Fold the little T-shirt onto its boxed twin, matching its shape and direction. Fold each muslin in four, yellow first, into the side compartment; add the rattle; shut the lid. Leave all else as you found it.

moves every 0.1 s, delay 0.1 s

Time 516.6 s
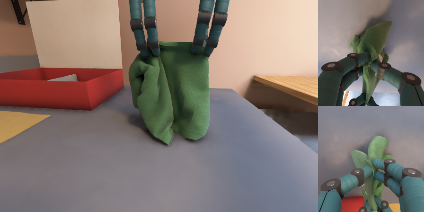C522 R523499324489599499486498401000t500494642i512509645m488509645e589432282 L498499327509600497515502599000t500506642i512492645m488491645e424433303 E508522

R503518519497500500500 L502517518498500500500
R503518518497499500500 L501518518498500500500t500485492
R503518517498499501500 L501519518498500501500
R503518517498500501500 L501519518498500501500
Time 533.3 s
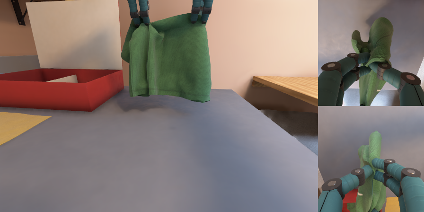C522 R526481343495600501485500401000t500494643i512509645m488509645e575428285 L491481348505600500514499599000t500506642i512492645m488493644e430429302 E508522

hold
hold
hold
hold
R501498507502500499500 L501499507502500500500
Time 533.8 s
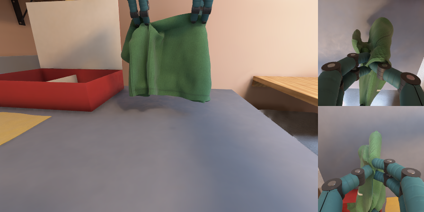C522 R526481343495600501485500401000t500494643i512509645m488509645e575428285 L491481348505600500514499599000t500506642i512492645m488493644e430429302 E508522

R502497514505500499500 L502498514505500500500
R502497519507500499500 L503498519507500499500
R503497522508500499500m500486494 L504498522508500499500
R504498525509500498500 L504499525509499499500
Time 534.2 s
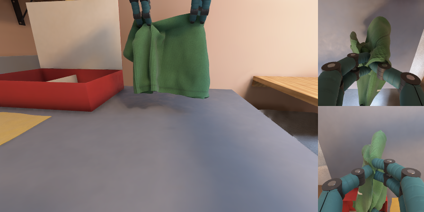C522 R526480351496599510485509402000t500494643i512509645m488509645e573429286 L493480356506599509514491599000t500506642i512492645m488493644e433429303 E508522

R504499528510501499500 L505499528510499499500
R504500529510501499500m500486493 L505500529510500499500
R504500530511500499500 L504501529511500498500
R503501529511500498500 L504502529511499498500
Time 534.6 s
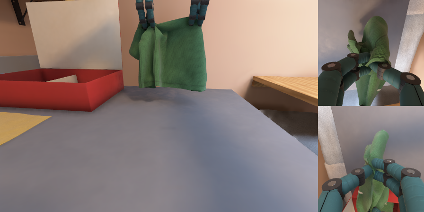C522 R529480366499596526485526405000t500494643i512509645m488508645e569431287 L495480370509596525513474596000t500506642i512492645m488493644e436431304 E508522

R504502528510501498500 L504503528510499499500
R504504526509501499500 L504504526509500499500
R504505524508500499500 L503504523508500499500
R503505520507500499500 L502504520507499499500
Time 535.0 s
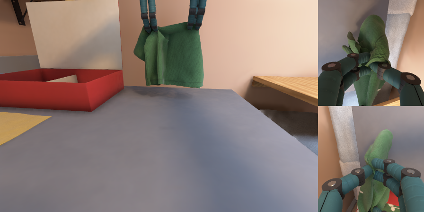C522 R530481376501593537485537408000t500494643i512509645m488508645e565434289 L497481380510593536512463592000t500506642i512492645m488493644e440434306 E508522

R502505515506500499500 L502505516506500499500
R501509508504500500500 L501510508504500499500
R500514500 L500514499e494501500
R500516495e510499499 L499515495e493499499
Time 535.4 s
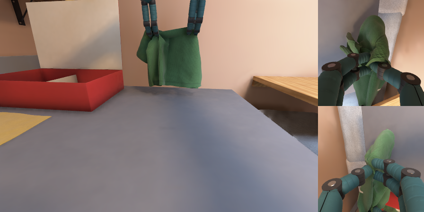C522 R531486379501591542486542410000t500494643i512509645m488508645e566436290 L497486384511591541511458590000t500506642i512492645m488493644e440436306 E508522

R499513492 L499513492
R498508490 L498510489
R498510486 L497511486
R498508483 L497507484
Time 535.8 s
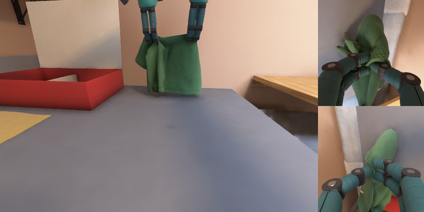C522 R530489375501591542486542410000t500494643i512509645m488508645e570434289 L496490380511591541511458590000t500506642i512492645m488493644e436434306 E508522

R498506480 L498506480
R498506478 L497507479
R498507479 L497508479
R498510480 L497509480499500500500
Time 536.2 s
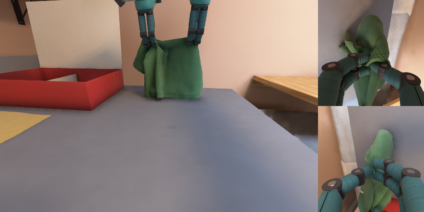C522 R529493365501591542485542410000t500494643i512509645m488508645e576430286 L495493370511591541511458590000t500506642i512492645m488493644e429432304 E508522

R498512481 L497511481
R498513481 L497513481499500500500
R497513481499500500500 L497514481
R497514482 L497515481499500500500
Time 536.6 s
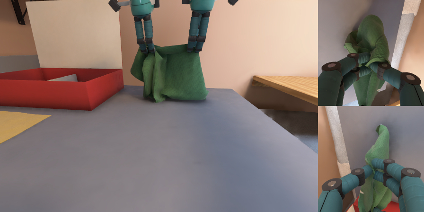C522 R528498358501591542485542410000t500494643i512509645m488508645e580429284 L494498363510591541511458590000t500506642i512492645m488493644e425432303 E508522

R498516482499500500500 L497516482
R498516482 L497516482498500500500
R498516482498500500500 L498516482
R498516482 L497516482498500501500
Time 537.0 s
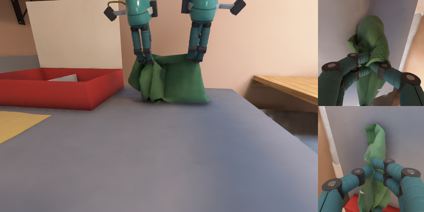C522 R527505350501591540485540410000t500494643i512509645m488508645e582429284 L493505355511591539511460591000t500506642i512492645m488493644e421433302 E508522

R498517483498500500500 L497517483e497500499
R498517484e500500500 L497517483498500500500
R498517484498500500500 L498517484
R498516484 L498517484498500500500
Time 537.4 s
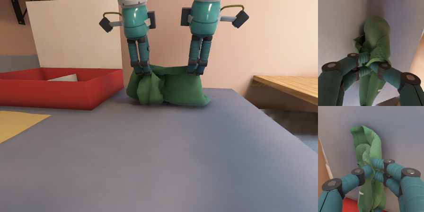C522 R525512343501592538485538409000t500494643i512509645m488508645e583430284 L492512348510592537511462592000t500506642i512492645m488493644e420434302 E508522

R498517484498500500500 L498517485
R499516485 L498516485498501500500
R498516486498500500500 L497516486
R498516486 L497516486498500500500
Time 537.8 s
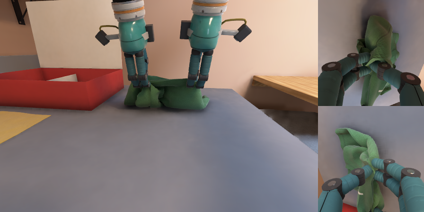C522 R525519336501593536485536408000t500494643i512509645m488508645e583432284 L491519341510593535512464593000t500506642i512492645m488493644e419436303 E508522

R498515487499500501500 L498515486
R499514487498500501500 L498514487498500501500
R499514488 L498514487
R499514488498500500500 L498514488498500500500
